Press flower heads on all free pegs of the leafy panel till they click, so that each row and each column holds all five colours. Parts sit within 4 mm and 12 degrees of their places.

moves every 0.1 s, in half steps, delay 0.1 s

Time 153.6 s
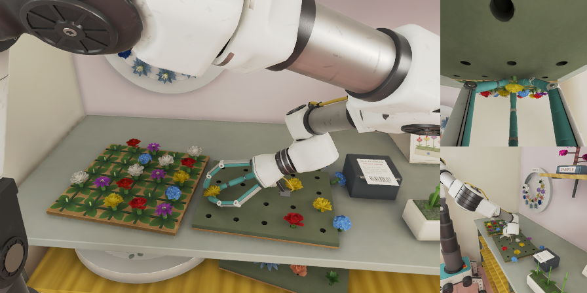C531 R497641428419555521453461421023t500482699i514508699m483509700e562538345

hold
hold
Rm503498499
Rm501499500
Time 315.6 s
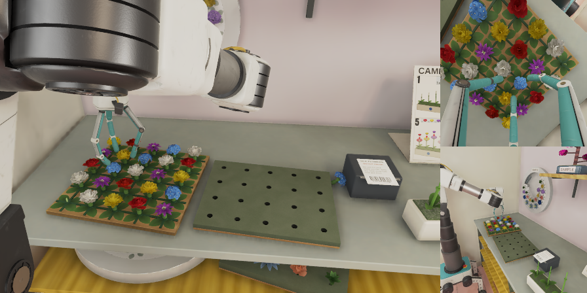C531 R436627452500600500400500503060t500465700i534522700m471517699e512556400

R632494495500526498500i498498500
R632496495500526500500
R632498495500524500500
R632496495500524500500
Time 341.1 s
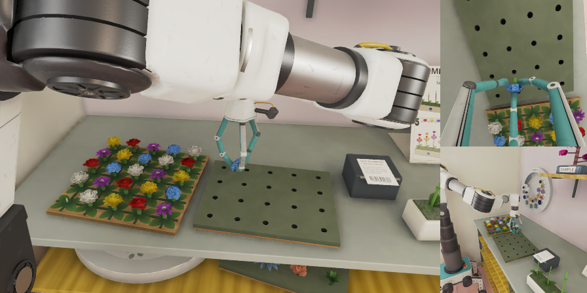C531 R514631444500600501421500439025t500480699i515508698m484509699e556544363

R518508491516498539500
R518510489520498542500i497500500
R520514491520498542500
R520518489520498542500
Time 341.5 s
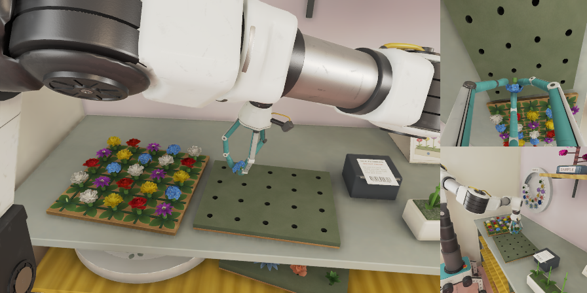C531 R516633443477597510423488437024t500480699i515508698m484509699e562541353

R520522489520498542500
R518524491520498542500
R515526492520498542500
R515524494518498541500e500512488
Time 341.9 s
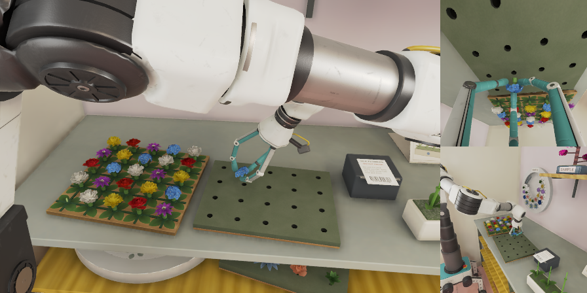C531 R518637443450584521430475434024t500480699i515508699m484509699e565540343

R511522494518498541500
R507516495520498542500
R503512494520498542500
R501506496520498540500
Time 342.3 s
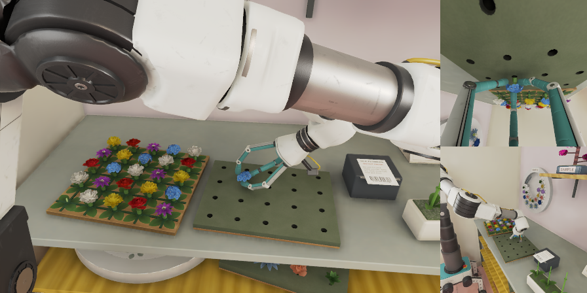C531 R519640442432568528437466430024t500480699i515508699m484509699e565543342

R498502498514498529500
R498498498
hold
hold
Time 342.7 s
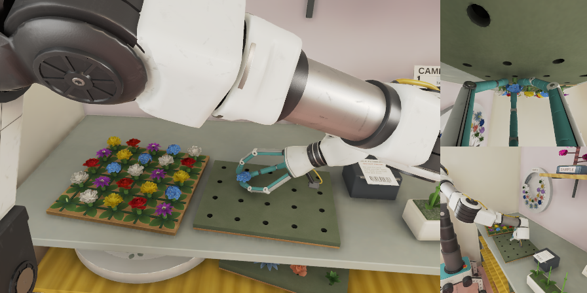C531 R519640443423554532443462427024t500480699i515508699m484509699e562550342

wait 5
R496498497
hold
hold
hold
R498500500
R496504499
R496504501
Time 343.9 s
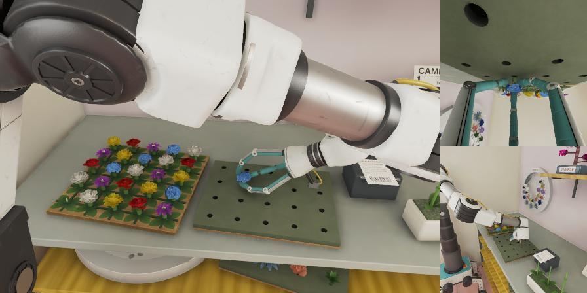C531 R518640442423554532443462427024t500480699i515508699m484509699e562550342

R494502501
R494500501
R492498501
R492498499i498501500
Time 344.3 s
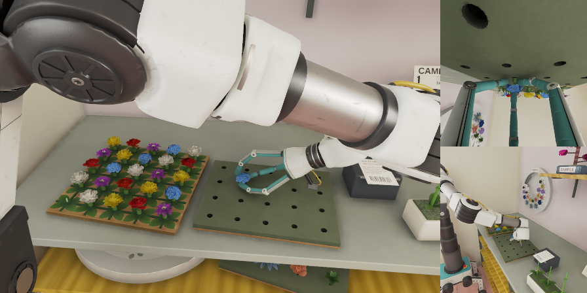C531 R518641443422554532443462427024t500480699i514508699m484509699e561551343

R492498499
hold
R498498498
hold
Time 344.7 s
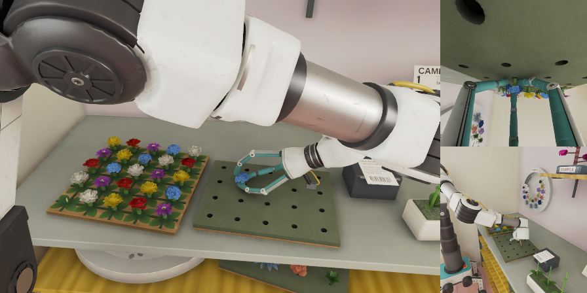C531 R517641443423554532443462427023t500480699i514508699m485509699e561551343

R500496498
R500496498
Ri498500499
R500496498
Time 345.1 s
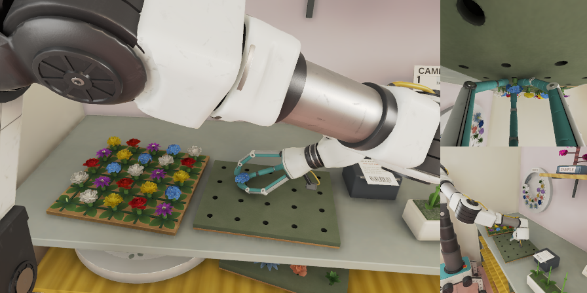C531 R517641443422554532443462427023t500480699i514508699m485509699e561551343

hold
Ri499500500
hold
R498498498
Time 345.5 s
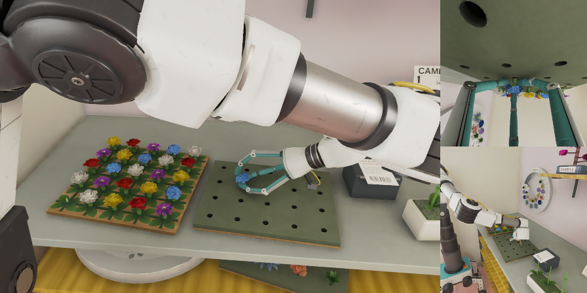C531 R518641443423554532443462427023t500480699i514508698m485509699e561551343

Rm503499499
R498496498i499500500m501500500
Rt500499500i500501500m499500500
Rt500498500i501501500m499500500
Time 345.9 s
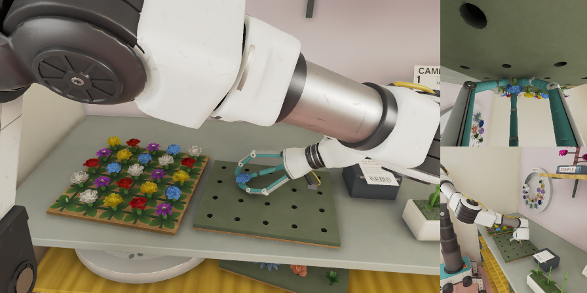C531 R518641443423554532443462427023t500480699i514508699m485510699e561551343

Rm499500500
hold
hold
Rt500501500
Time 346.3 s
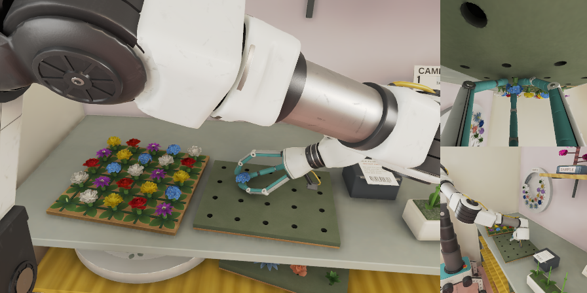C531 R518641443423554532443462427027t500478699i515509699m483510699e561551343

hold
hold
hold
Rm500500499
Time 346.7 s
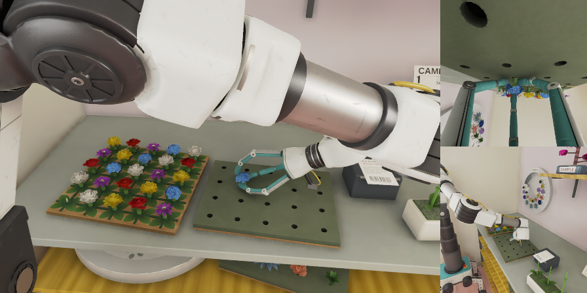C531 R518641443423554532443462427026t500479699i515509699m483510699e561551343

R498496500t500498500i502501500m499501499
hold
R498494500i502501500m499501500
R496492499t500497500i505503500m496502501
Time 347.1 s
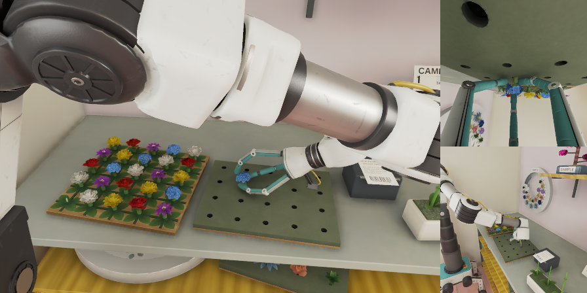C531 R518641443423554532443462427030t500477699i517510699m482511698e561551343

Rt500497500m496502501
Ri504503501m496502501
R498496498t500499500m498501500
hold
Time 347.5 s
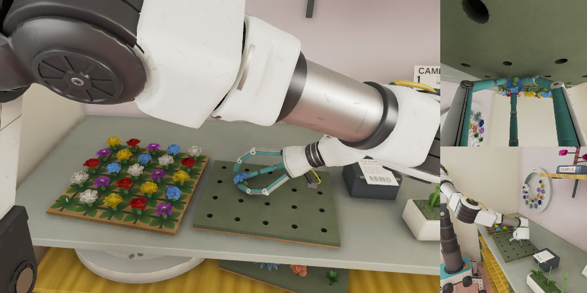C531 R518640443423554532443462427039t500474699i522513700m477513700e562551343

hold
R496496499
R494496501
hold
R494496501
hold
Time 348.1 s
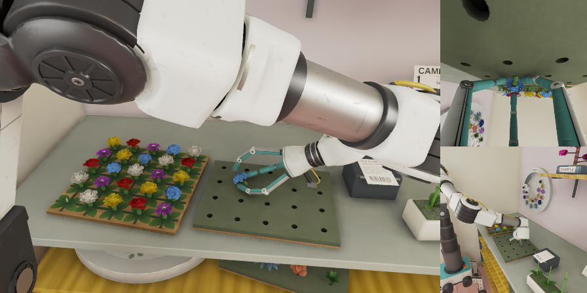C531 R517640443423554532443462427040t500474699i523513700m477513699e561551343

Rt500499500
R496498499
hold
hold
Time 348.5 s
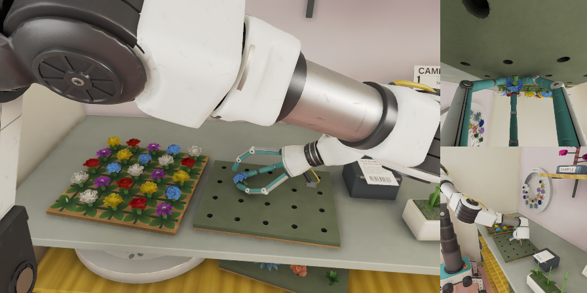C531 R517640444423554532443462427040t500473699i523513700m477513699e561551343

R498496498
hold
hold
hold
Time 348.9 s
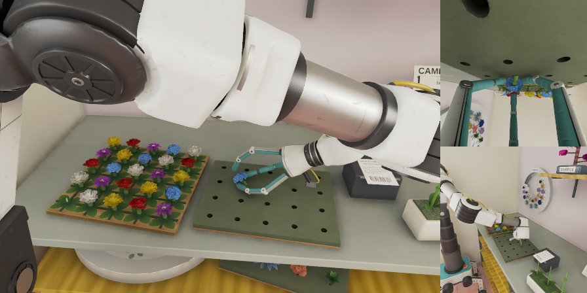C531 R517640444423554532443462427040t500473699i523513700m477513699e561551343

R498494498t500497500i503502500m497502500
R498492498
Rt500495500i505503500m495503500
R496492499t500498500i503501500m498501500
R496492499t500495500i505502500m496502500
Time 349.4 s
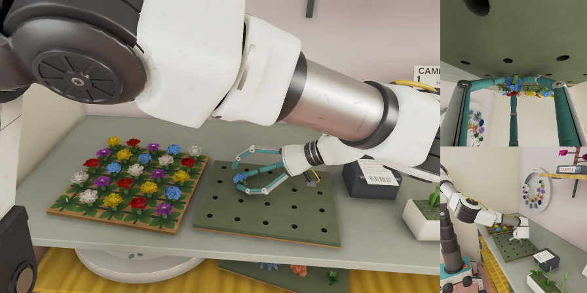C531 R517640444423554532443462427050t500469699i527516700m473516699e562550343

Rt500497500i503501500
R498492498t500494500i505503500m495503500
Rt500498500i502501500m498501500
R498492498t500495500i504503500m495503500
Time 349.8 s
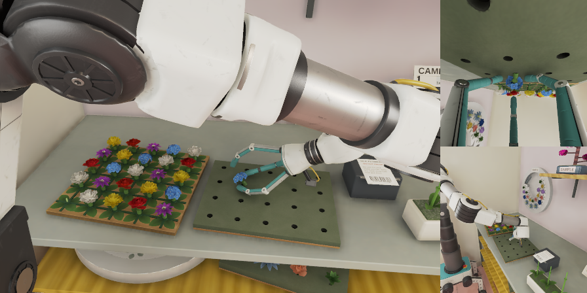C531 R517639444423554532443462427061t500463699i532518700m469518699e562550343

Ri503502500
R498494498
hold
hold
hold
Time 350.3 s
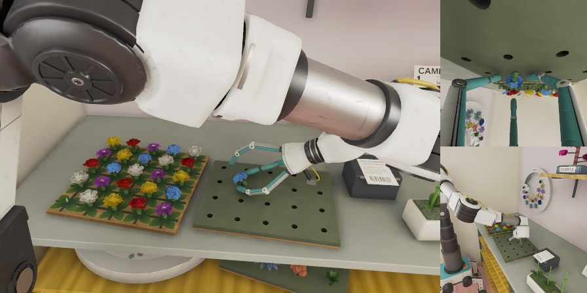C531 R517638444423554532443462427068t500460699i534520700m465520699e562550342

R496492499496496485500
R494488501494490473500
R493480503494486463500
R492480501492486460500
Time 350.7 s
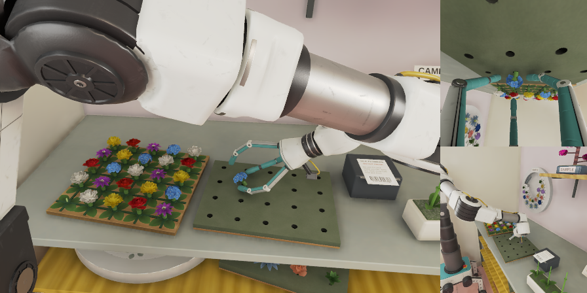C531 R517638444429565527442468425068t500460699i535520700m465520699e563546343

R494476501492486460500
R494476501492486460500
R492474501492486460500
R492474499492486460500
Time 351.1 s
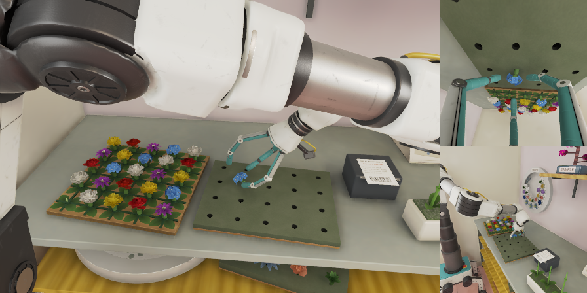C531 R517635443443580519442477422068t500460699i535520700m465520699e564542344

R494474499492486460500
R494476497492486460500
R494476499492486460500
R492478497492486460500
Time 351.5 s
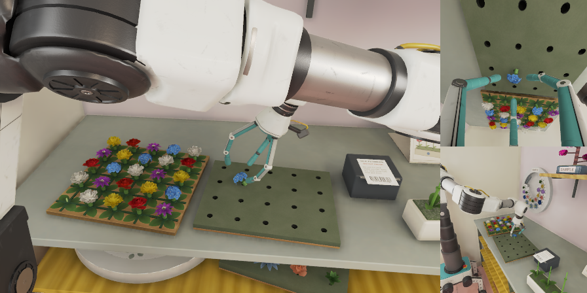C531 R518632443462592510445487418068t500460699i535520700m465520699e564540348

R492480497492486460500
R492484497492486460500
R492488499492486460500
R492492499492486462500
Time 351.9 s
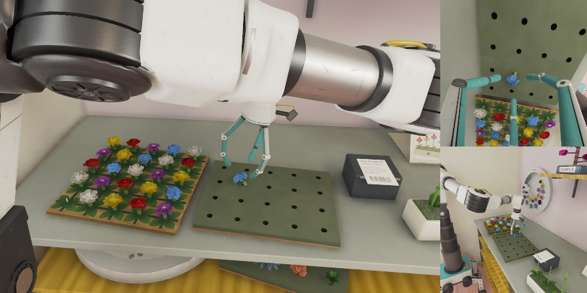C531 R518630442485599503450496414068t500460699i535520700m465520699e562541354

R494494499494492473500
hold
hold
hold
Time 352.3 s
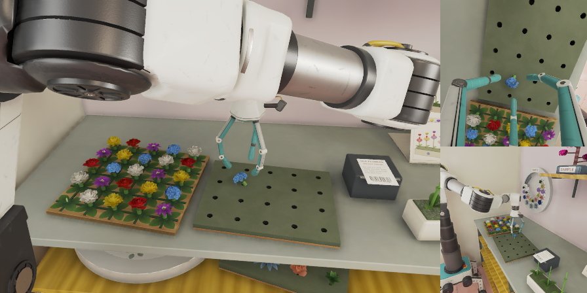C531 R519629442500600500454500411068t500460699i535520700m465520699e558542360

hold
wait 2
R494506499500486500500t500505500i495497500m504497500
R490516500500472500500
R485534504500464500500m504498500e492506509
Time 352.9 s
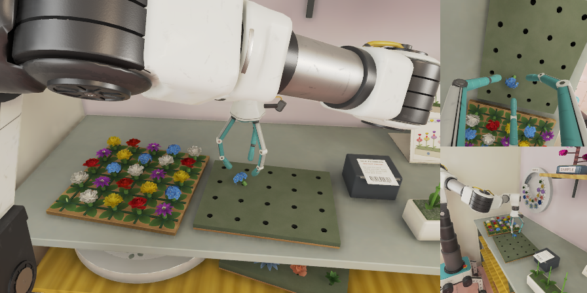C531 R519630442500600500458500409063t500462699i532519700m467519699e558543360

R483544505502462500500i498499499m502499500
R485550504500462500500t500501500i498499499m502499500
R490550500500462500500
R494538499500462500500
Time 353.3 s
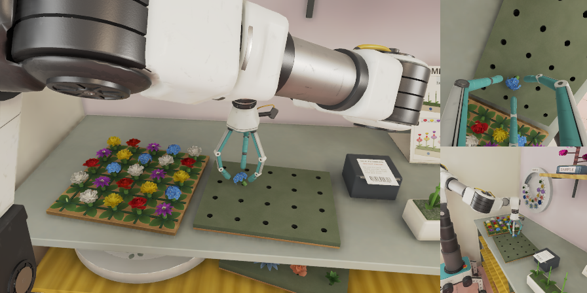C531 R516638443500600500480500402056t500465699i529517699m470517699e557544363

R498524500502464500500t500502500i499499500m502499500
R503510496502476500500t500504500i497498501m504498500
R509502493t500504500m504498500
Rt500501500i499499500m502499500
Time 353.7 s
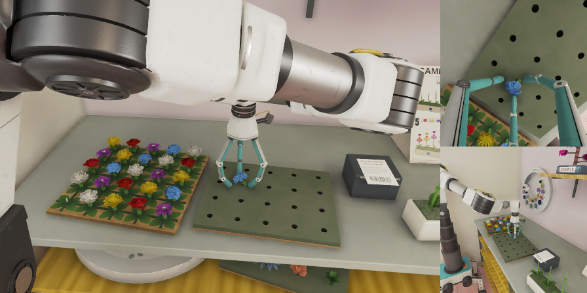C531 R517643443500600500499500400049t500469699i526515700m473515699e556546363

Rt500501500i499499500m502499500
R498498498t500501500
hold
Rt500499500
Rt500501500i498499500m502499500
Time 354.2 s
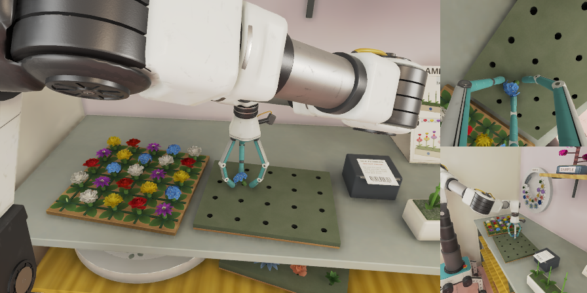C531 R517643443500600500499500400046t500470699i525514699m475514699e556546362

R498498498
hold
Rt500501500i498499500m501499500
Rt500501500
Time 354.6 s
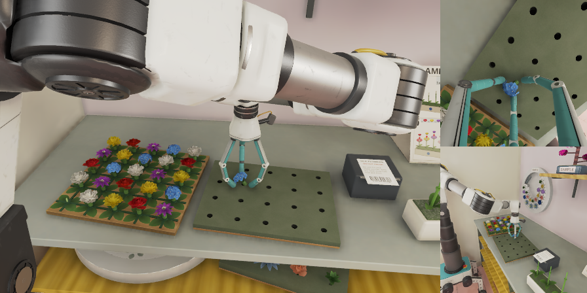C531 R518643442500600500499500400042t500471699i523513699m477513699e556546362

R500498498
Rt500501500
R501498496
R501498496t500501500
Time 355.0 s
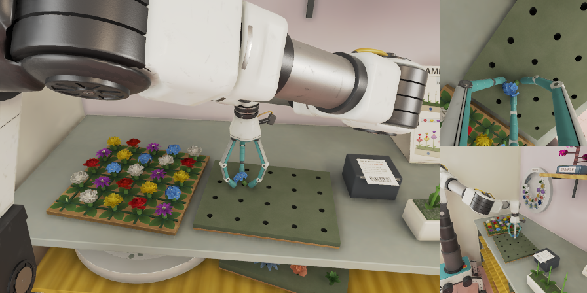C531 R518643442500600500499500400041t500471699i522513699m477513699e556546362

hold
R500498498i501501500
R500498498t500501500i499500500m502499500
hold
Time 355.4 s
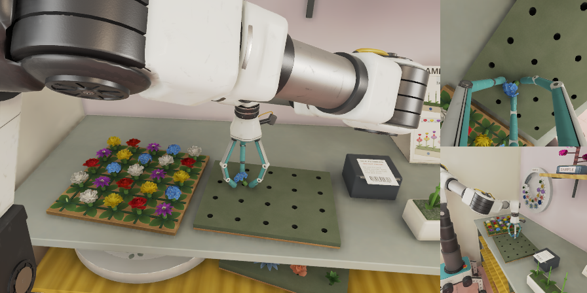C531 R518643442500600500499500400041t500472699i522513699m477513699e556546362

R501496496
Rt500502500
R501498496
R500498498m502499500
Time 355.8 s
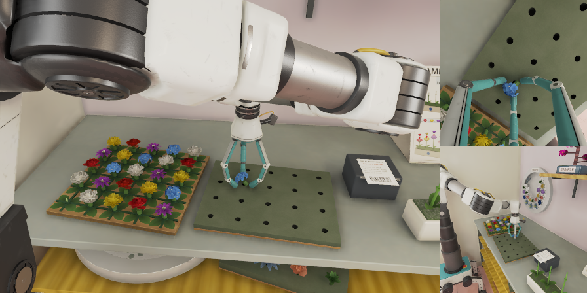C531 R519643442500600500499500400039t500473699i521512699m478513700e557546361

R503498496
R507498495
hold
Ri501500500m500500499
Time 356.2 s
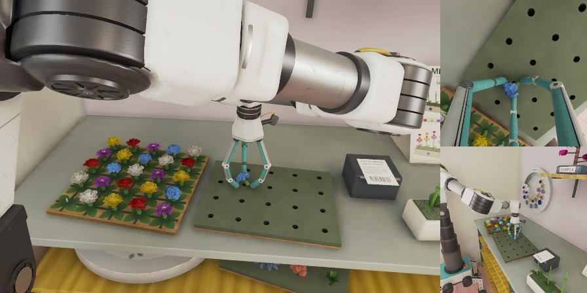C531 R520643442500600500499500400037t500473699i521512699m479512700e557545361

Rt500501500
hold
hold
R494496499
